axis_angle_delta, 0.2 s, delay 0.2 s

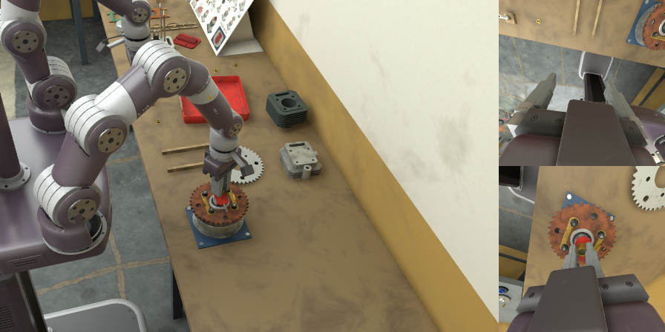R 429 -42 142, -1 0 -100, 82 57 0, 18. L 280 220 307, 1 0 -100, 0 -100 0, 94. Base. Camera 87 -997 1199, 29 66 -69, 94 -32 9

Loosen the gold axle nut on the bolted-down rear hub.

right position: 0.0 -0.1 -0.1; rotation: -0.02 -0.02 1.00 17.0; gripper: 2.8
left position: 0.0 -0.1 0.0
